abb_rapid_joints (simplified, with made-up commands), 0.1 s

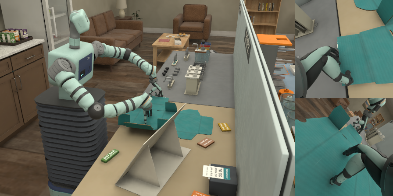R joints 54 26 -45 77 99 -77 -27, 505 -11 13, 1 3 -100, 1 100 3, 81, tips 12 -10 102, 18 80 106, 4 89 105. L joints 43 67 -48 102 85 -76 96, 480 286 19, -27 -40 -88, -82 -37 43, 29, tips 13 -11 91, 13 -68 92, 5 -37 63. Torso joints 227. Base. Camera 909 -1549 878, -23 88 -41, 97 25 -1
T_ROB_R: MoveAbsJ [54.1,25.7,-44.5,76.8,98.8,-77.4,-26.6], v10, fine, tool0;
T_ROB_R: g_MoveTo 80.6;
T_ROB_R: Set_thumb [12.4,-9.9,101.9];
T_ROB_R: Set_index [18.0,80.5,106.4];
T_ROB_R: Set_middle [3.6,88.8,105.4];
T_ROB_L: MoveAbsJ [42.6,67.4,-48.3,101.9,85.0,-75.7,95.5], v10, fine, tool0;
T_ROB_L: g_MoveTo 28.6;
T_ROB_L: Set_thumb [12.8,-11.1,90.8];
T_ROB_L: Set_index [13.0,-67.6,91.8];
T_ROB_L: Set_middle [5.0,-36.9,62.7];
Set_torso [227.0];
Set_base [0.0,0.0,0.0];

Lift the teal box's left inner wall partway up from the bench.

T_ROB_R: MoveAbsJ [54.0,25.1,-45.5,74.6,98.0,-77.9,-27.0], v100, fine, tool0;
T_ROB_R: g_MoveTo 66.9;
T_ROB_R: Set_thumb [12.4,-4.9,102.9];
T_ROB_R: Set_index [17.0,79.5,106.4];
T_ROB_R: Set_middle [4.6,60.8,106.3];
T_ROB_L: MoveAbsJ [39.6,68.9,-44.6,99.3,92.7,-68.5,86.2], v150, fine, tool0;
T_ROB_L: g_MoveTo 28.8;
T_ROB_L: Set_index [13.1,-68.0,91.8];
Set_torso [226.1];
